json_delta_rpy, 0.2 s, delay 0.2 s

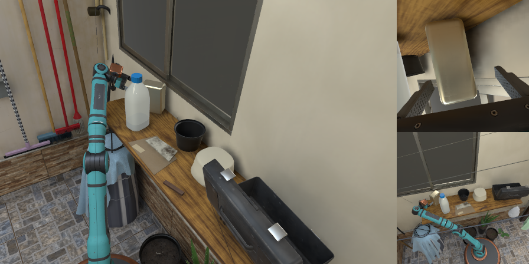R 853 28 1330, 9 -94 -32, 100 10 -1, 110. Camera -569 -416 2133, 80 2 -60, 11 -99 11

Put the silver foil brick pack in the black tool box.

{"arm": {"position": {"x": -0.4, "y": -0.3, "z": 0.6}, "rotation": {"roll": -0.2, "pitch": -0.1, "yaw": -0.1}}}
